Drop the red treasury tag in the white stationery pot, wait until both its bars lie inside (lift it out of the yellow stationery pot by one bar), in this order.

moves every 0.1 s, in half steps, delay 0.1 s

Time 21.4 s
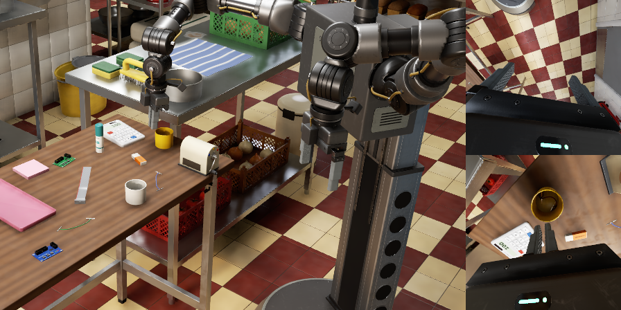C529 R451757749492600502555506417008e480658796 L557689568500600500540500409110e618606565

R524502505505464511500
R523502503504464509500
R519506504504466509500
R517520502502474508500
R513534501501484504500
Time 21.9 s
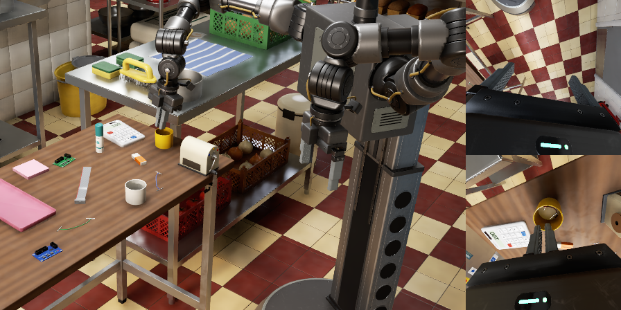C529 R457758750482598501577515437008e482660801 L557689568500600500540500409110e618606564

R506548501e494524493
R500554502e491524488
R495546503e496526493 Le498496499
R491534506e501528504
R493520506e504522507
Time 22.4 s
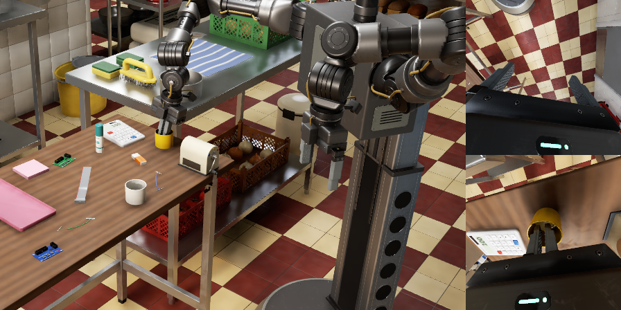C529 R457769751482598501579515441008e481666799 L557689568500600500540500409110e618606564

R499514502e502518501
R500508500e501510504
Re501506504
hold
hold
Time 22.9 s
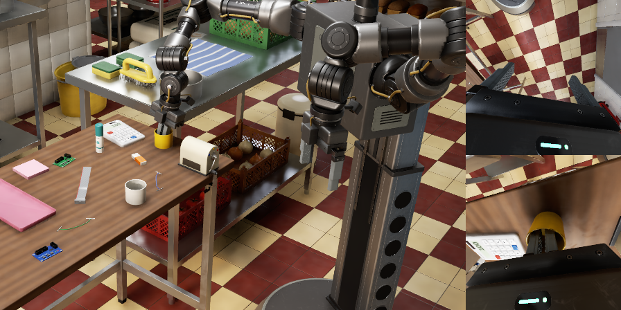C529 R456772751482598501579515441008e481669800 L557689568500600500540500409110e618606564

hold
hold
hold
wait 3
R500500502499506496500
R502500501500514492500
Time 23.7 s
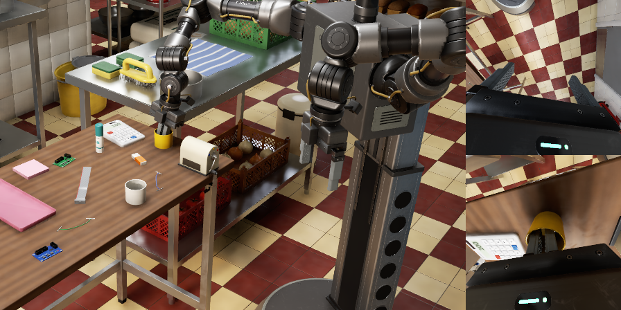C529 R456772751482598501579515441008e481669800 L557689568500600500540500409110e618606564

R502502501497518488500
R502502500497520488500
R502502501496522491500
R504502499496522493500
R502502500497524495500
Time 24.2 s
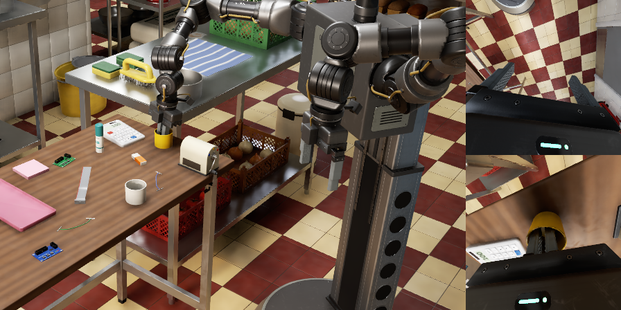C529 R457772752490600501569507428008e481669799 L557689568500600500540500409110e618606564

R502502500497524495500
R501502498497522495500
R502502500497520495500
R502504500
R502506501
